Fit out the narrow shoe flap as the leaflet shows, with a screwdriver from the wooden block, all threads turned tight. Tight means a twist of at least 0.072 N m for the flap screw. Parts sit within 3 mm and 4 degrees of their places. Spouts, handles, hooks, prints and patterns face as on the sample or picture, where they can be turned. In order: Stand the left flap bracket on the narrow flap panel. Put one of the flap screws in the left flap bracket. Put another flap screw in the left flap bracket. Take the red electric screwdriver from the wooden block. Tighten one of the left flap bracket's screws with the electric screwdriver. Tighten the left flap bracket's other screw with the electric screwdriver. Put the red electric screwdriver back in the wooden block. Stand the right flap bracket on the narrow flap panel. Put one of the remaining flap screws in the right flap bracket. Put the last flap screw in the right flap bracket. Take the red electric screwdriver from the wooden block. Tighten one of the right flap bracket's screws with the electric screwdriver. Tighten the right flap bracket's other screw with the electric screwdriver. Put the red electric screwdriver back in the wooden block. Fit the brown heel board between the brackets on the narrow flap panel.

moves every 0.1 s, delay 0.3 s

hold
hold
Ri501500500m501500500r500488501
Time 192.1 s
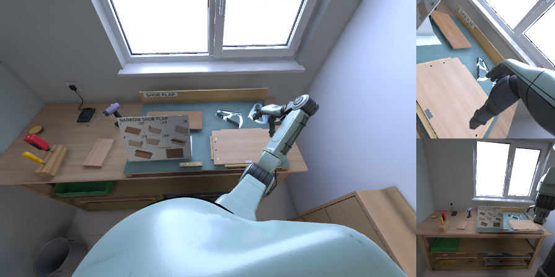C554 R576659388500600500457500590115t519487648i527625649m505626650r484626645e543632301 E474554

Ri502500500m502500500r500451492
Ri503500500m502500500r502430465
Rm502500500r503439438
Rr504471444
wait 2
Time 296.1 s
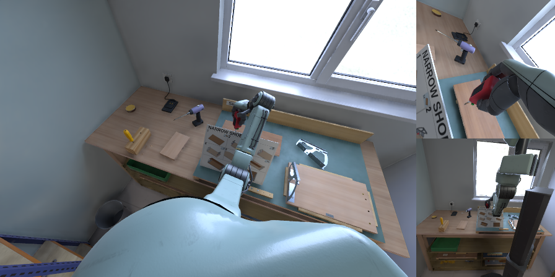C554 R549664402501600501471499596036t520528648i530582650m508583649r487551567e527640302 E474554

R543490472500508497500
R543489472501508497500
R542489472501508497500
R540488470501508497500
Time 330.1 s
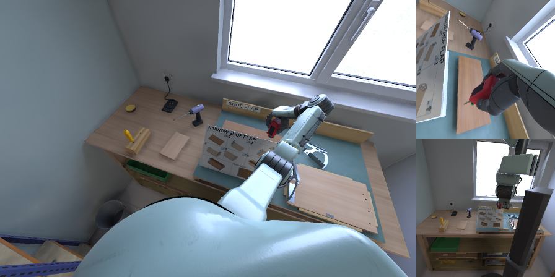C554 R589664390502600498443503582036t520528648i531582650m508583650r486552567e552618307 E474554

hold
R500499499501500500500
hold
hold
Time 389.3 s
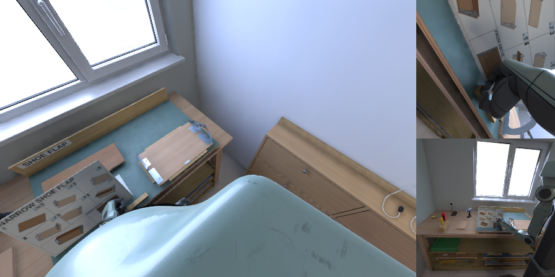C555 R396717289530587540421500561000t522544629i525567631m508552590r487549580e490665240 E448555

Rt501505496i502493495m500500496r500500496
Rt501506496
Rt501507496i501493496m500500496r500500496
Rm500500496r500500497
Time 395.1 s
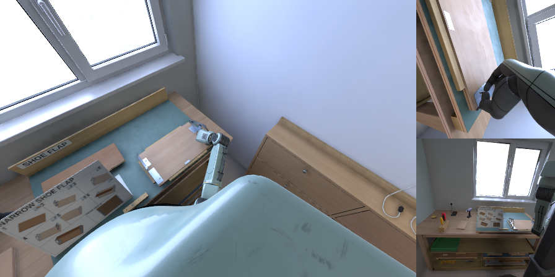C555 R498714394519586547409498540000t522544629i525566631m508554576r487552568e498659275 E448555

R500500500
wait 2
R500500499
hold
R500501499
hold
R500501500
hold
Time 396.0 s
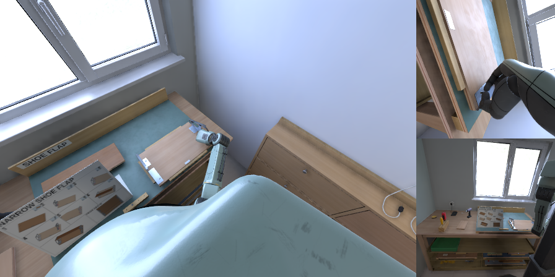C555 R498714393519586547409498540000t522544629i525566631m508554576r487552568e498659274 E448555

hold
hold
hold
R500500499
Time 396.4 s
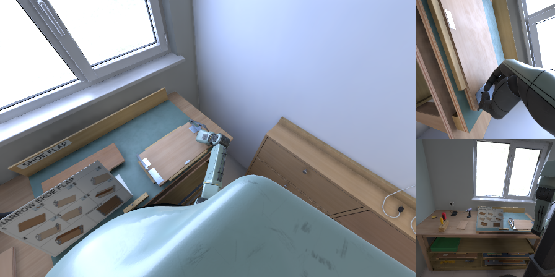C555 R498715393519586547409498540000t522544629i525566631m508554576r487552568e498659274 E448555

hold
R500501499
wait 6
R500501500
R500502500
R500502500
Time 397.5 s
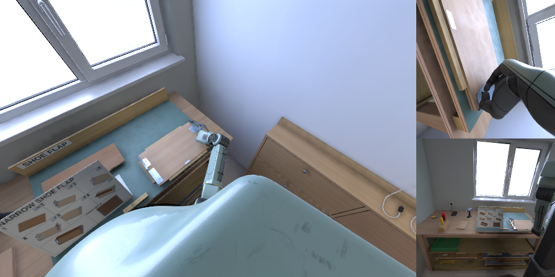C555 R498715393519586547409498540000t522544629i525566631m508554576r487552568e498659274 E448555

hold
R500501499
hold
R500500500
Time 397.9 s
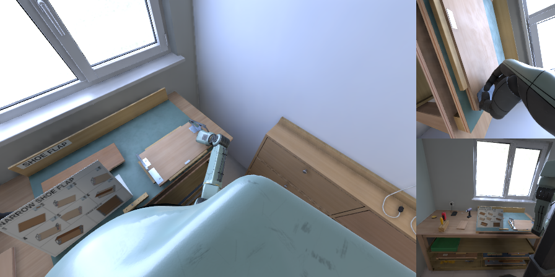C555 R498716393519586547409498540000t522544629i525566631m508554576r487552568e498659274 E448555

hold
Rt501505498i501494497
Rt500502499i500498499
Rt500499500i500501500
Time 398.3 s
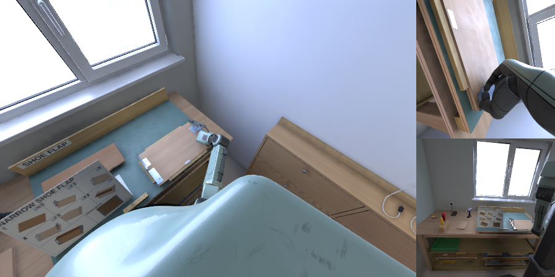C555 R498716393519586547409498540000t522544629i525566631m508554576r487552568e498659274 E448555

hold
Rt500498500i500502500
Rt500498500i500502500m500500501r500500501
Rt500496500i499505500m500499502r500499502
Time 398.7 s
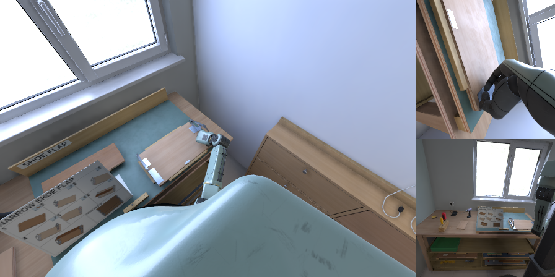C555 R498716393519586547409498540000t522543629i525567631m508554576r487552568e498659274 E448555

Rt500494500i499507500m500499506r500498505
Rt500496500i499506499m500500507r500497508
Rt500499500m500500507r500498508
Rm500500507r500499506
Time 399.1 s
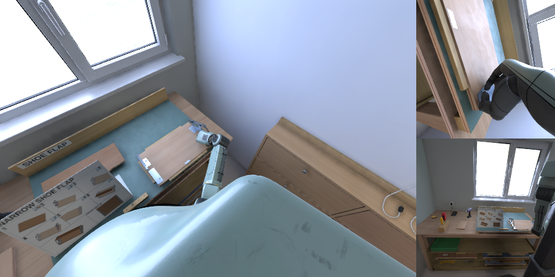C555 R498716393519586547409498540004t522539629i524571631m508553578r487550570e498659274 E448555

Rm500498505
Rm500499504r500500502
hold
hold
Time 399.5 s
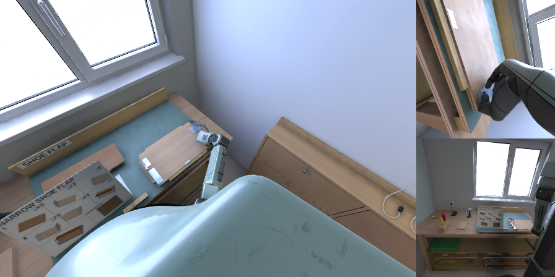C555 R498716393519586547409498540007t522538629i524575630m508553588r487548578e498659274 E448555

R500499500
R500497500
R500495500
R500494499
R499495499
R498496499
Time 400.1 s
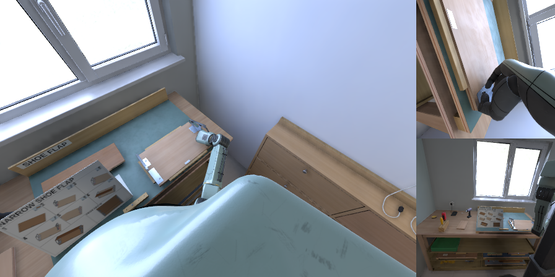C555 R498715393519586547409498540006t522538629i524575630m508552589r487548579e498659274 E448555

R498497499
R499498499
hold
R500499499
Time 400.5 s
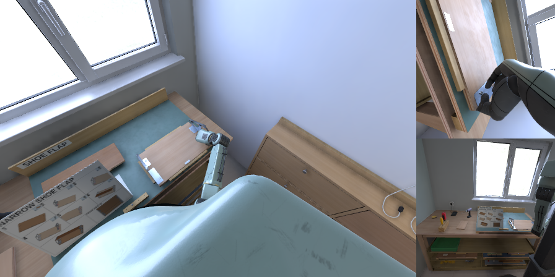C555 R498713393519586547409498540006t522538629i524575630m508552589r487548579e498659274 E448555

hold
R500500500
hold
hold
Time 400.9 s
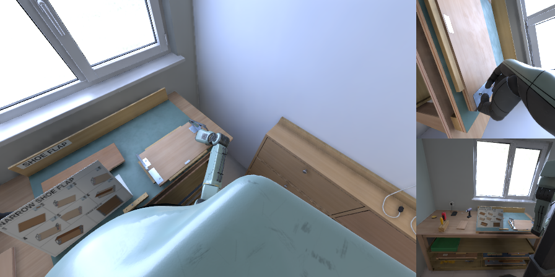C555 R498712392519586547409498540006t522538629i524575630m508552589r487548579e498659273 E448555

hold
R500490500
R499480499
R494475494501502498500
R487474487501504495500
R477474478500505494500
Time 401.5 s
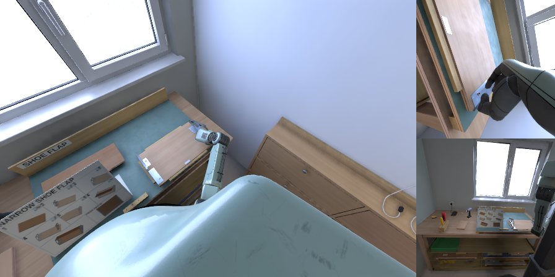C555 R498708392519586547409498540006t522538629i524575630m508552589r487548579e498659273 E448555

R469477470500505494500
R466483465499505495500
R466487463499505496500
R466490462499504497500
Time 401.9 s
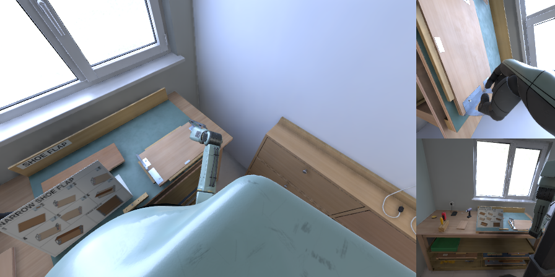C555 R489697383529584546412505547006t522538629i524575630m508552589r487548579e493662263 E448555

R466492461499503498500
R466492461499502498500
R467492461499502498500
R468492461499502498500
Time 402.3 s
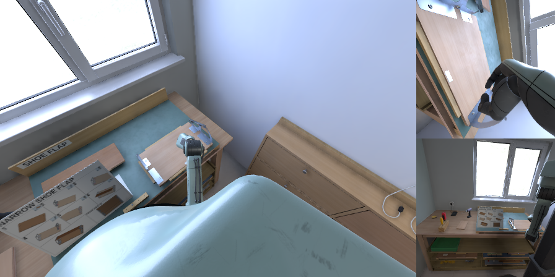C555 R474692366536583543415510552006t522538629i524575630m508552589r487548579e489665248 E448555

R468492460499502499500
R468492460500502499500
R468493460
R469495462500501500500
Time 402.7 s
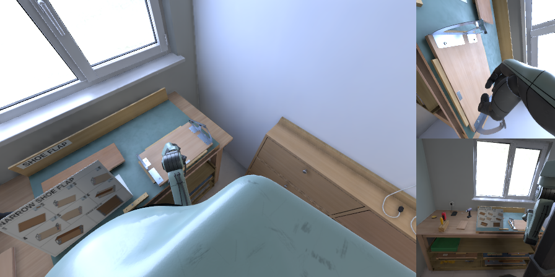C555 R459688348540582541418513555006t522538629i524575630m508552589r487548579e492665237 E448555

R471498464501501500500
R471502466501501500500
R470505467501501501500
R469510468501501501500
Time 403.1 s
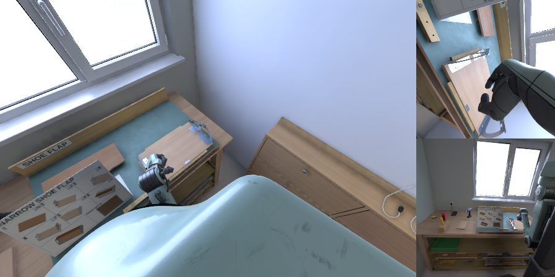C555 R445685331542580542419513557006t522538629i524575630m508552589r487548579e497665231 E448555

R468516470502501501500
R466520472503501501500
R465525473503501501500
R465529474503500501500
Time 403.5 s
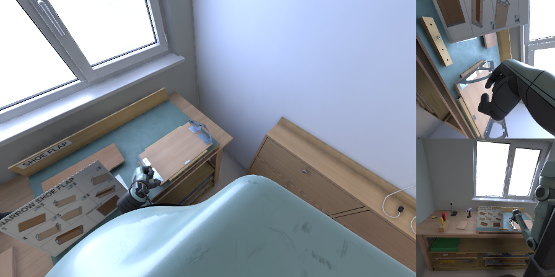C555 R431689317542579544420510559006t522538629i524575630m508552589r487548579e502664232 E448555

R466531475503500501500
R467531477504500501500
R470529480504500502500
R475524483503499502500
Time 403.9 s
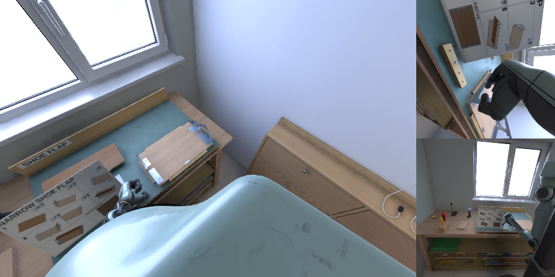C555 R416702305542577548421506561006t522538629i524575630m508552589r487548579e499665237 E448555

R482518488502499502500
R489512492502500501500
hold
R499501499
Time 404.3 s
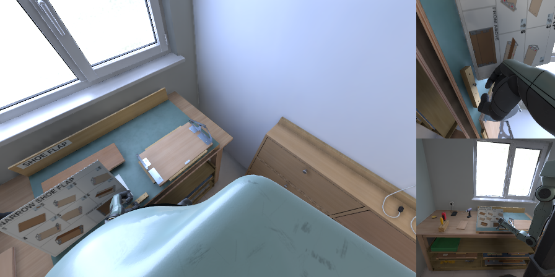C555 R405712298541574553420501561006t522538629i524575630m508552589r487548579e492665239 E448555

hold
hold
hold
hold
hold
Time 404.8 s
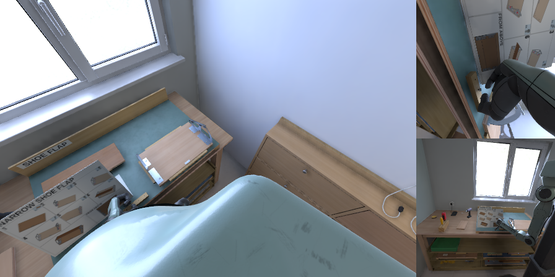C555 R403714297541574553421500561006t522538629i524575630m508552589r487548579e491665239 E448555

R498502498
R496505497
R497507497
R498508498
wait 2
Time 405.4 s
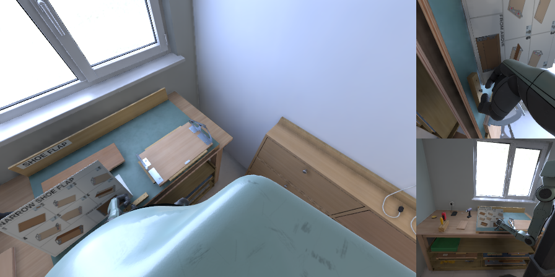C555 R402715296541574553421500561006t522538629i524575630m508552589r487548579e490665239 E448555

hold
R500500499
R500500498
hold
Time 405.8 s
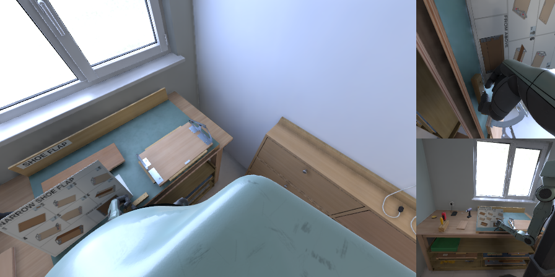C555 R402717296541574553421500561006t522538629i524575630m508552589r487548579e490665239 E448555

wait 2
Rt500503500i500497500
Rt500504500i500495500
hold
Rt500503500i500495500
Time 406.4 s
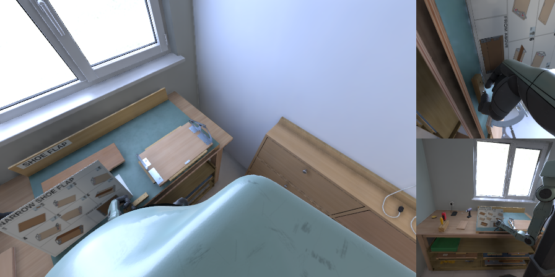C555 R402717295541574553421500561006t522539629i524575630m508552589r487548579e490665239 E448555

Rt500503500i500495500
Ri500495500
Rt500503500i500495500
Rt500504500i500496500
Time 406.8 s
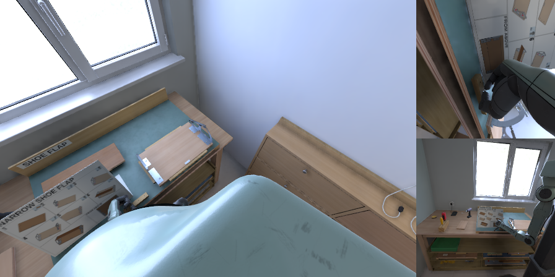C555 R402717295541574553421500561000t522543629i524568631m508552589r487548579e490665240 E448555

Rt500501499i500498499
R500500500t501503498i501496497m500500498r500500498
Rt501505496i501494495m500500496r500500496
R500500500
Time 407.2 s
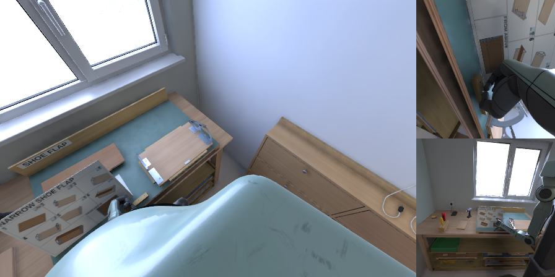C555 R402717295541574553421500561000t522544630i524566632m508552589r487548579e490665240 E448555

Rt501507496i501493496m500500496r500500496
Rt501507497m500500496r500500497
Rm500500496r500500497
Rm500500496r500501497
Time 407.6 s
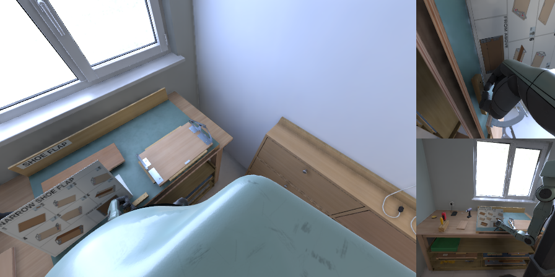C555 R402717295541574553421500561000t522544629i525566631m508552585r487548575e490665239 E448555

hold
Rm500500496r500501497
hold
Rm500501497r500501497
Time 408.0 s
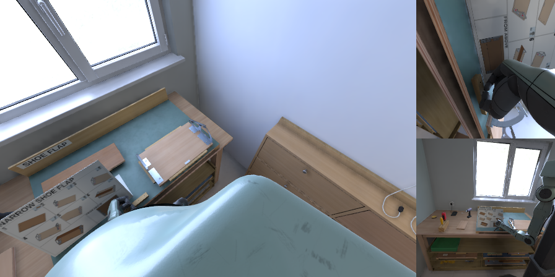C555 R402717295541574553421500561000t522544629i525566631m508552580r487549571e490665239 E448555

hold
R500498500
R500494500m500501499r500502499
R500490500
R501489500
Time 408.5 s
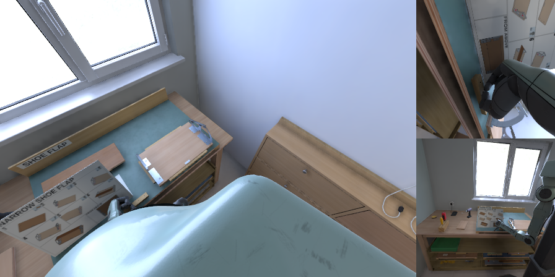C555 R402717295541574553421500561000t522544629i525566631m508553576r487550568e490665239 E448555

R501486502499499500500
R501481506
R501474514499498501500
R501467523499497501500
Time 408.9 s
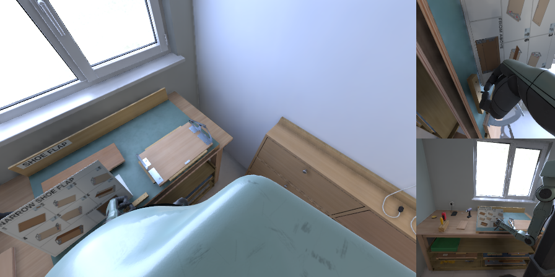C555 R402712295541574553420500560000t522544629i525566631m508554576r487552567e491665239 E448555

R503464531499498501500
R504465538500498501500
R506470542
R508474545501499500500
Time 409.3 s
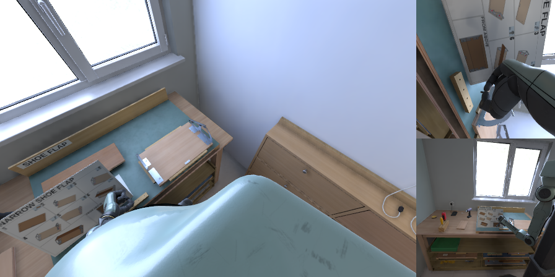C555 R402700303538576553418500558000t522544629i525566631m508554576r487552567e490665240 E448555

R511478547501499501500
R514482548502499501500
R516487549502498500500
R518492549
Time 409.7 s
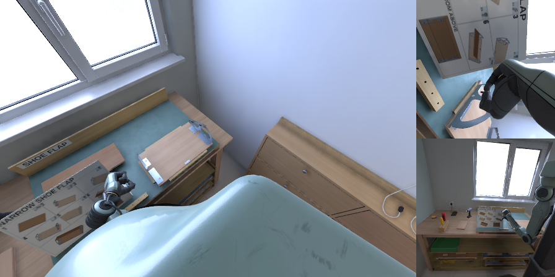C555 R406687322536576554417500556000t522544629i525566631m508554576r487552567e486665242 E448555

R520497548501498499500
R523502547501498499500
R525505547501498499500
R526508545501498499500
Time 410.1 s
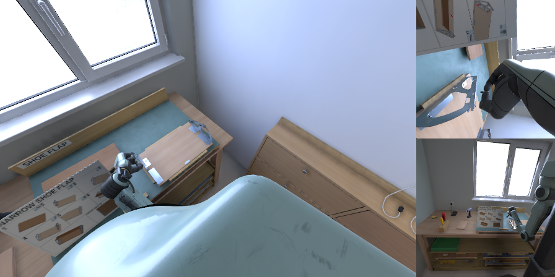C555 R413682344534576555416499554000t522544629i525566631m508554576r487552567e482665247 E448555

R527510544501498500500
R528513543500498500500
R529514542500498500500
R530515541
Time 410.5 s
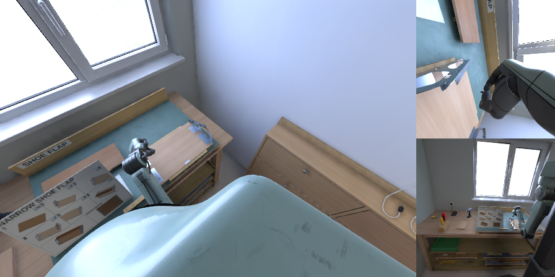C555 R425684365534575557414500551000t522544629i525566631m508554576r487552567e481664254 E448555

R530515540501498500500
R531515539
R533516539501498500500
R533517538
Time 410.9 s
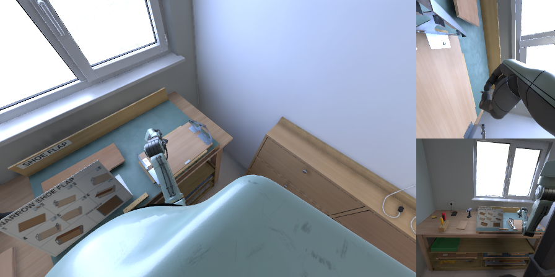C555 R438690384532575558413500549000t522544629i525566631m508554576r487552567e481662263 E448555

R533518537501498501500
R533519536501498501500
R532522533501499500500
R529524529501499500500
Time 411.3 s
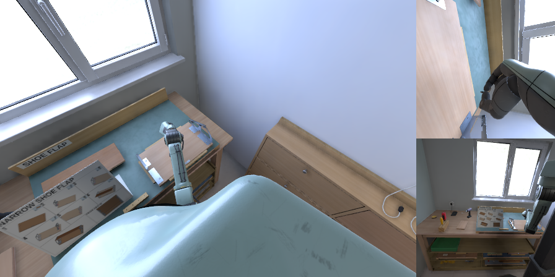C555 R453697402531574560411499546000t522544629i525566631m508554576r487552567e483659275 E448555

R524523523
R517520516500499500500
R510517510
R507513506
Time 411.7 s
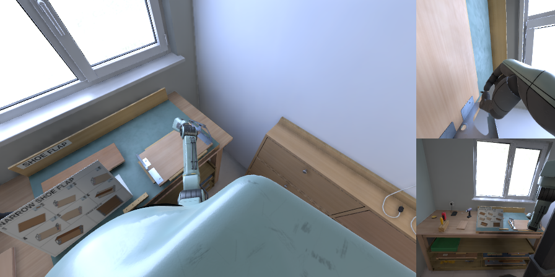C555 R467706416529573561411498545000t522544629i525566631m508554576r487552567e487653287 E448555

R504509503
R501504501
hold
hold
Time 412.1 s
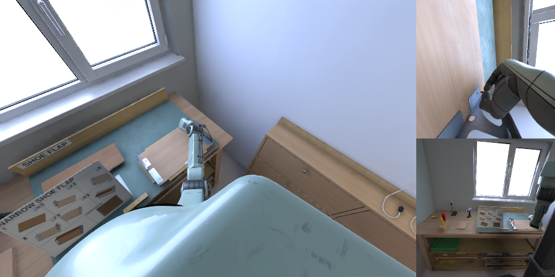C555 R472712421529573562410498544000t522544629i525566631m508554576r487552567e488651292 E448555

hold
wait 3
R500501501
R500502502
R500502502
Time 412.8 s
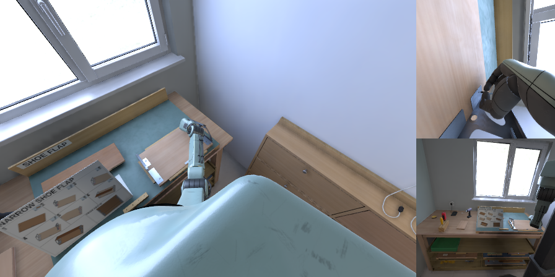C555 R472713421529573562410498544000t522544629i525566631m508554576r487552567e488651292 E448555

R500502501
hold
hold
R500499500
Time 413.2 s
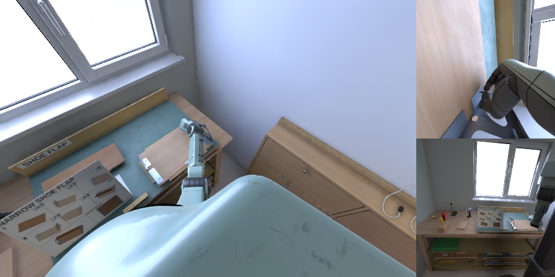C555 R472714422529574561410498544000t522544629i525566631m508554576r487552567e488650293 E448555

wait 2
R500500499
R501501499
hold
R500501499
hold
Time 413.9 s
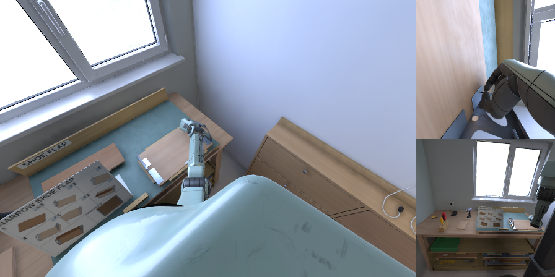C555 R472714422529573562410498544000t522544629i525566631m508554576r487552567e488650293 E448555

hold
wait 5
R500501500
hold
R500501500
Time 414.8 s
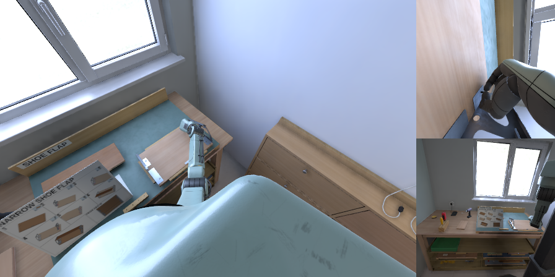C555 R472714421529573562410498544000t522544629i525566631m508554576r487552567e488650292 E448555

hold
hold
hold
hold
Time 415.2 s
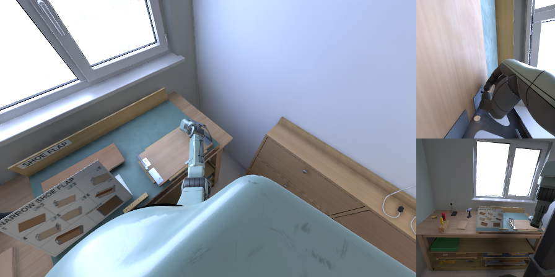C555 R472715421529573562410498544000t522544629i525566631m508554576r487552567e488650293 E448555

R500501500
hold
R500501500
R500502500
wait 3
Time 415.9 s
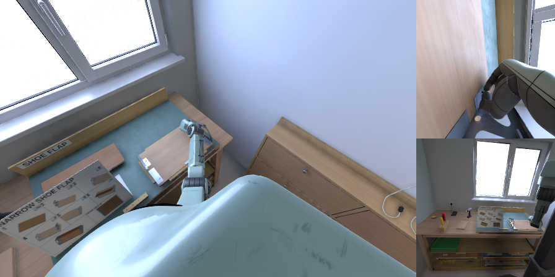C555 R472715421528573562410498544000t522544629i525566631m508554576r487552567e488650293 E448555

Rt501504499i501496498
Rt499500500i500499500
Rt500499500i500501500
hold
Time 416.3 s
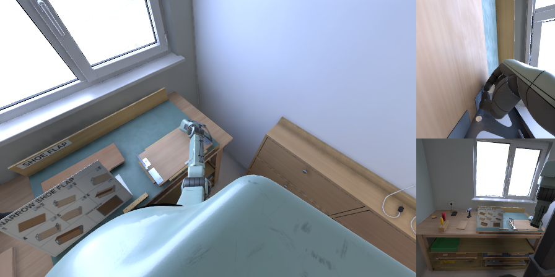C555 R472716421529573562410498544000t522544629i525566631m508554576r487552567e488650293 E448555

Rt500498500i500502500
Rt500496500i499506500m500499506r500498505
Rt500494500i499508500m500498509r500499506
Rm500499510r500499506
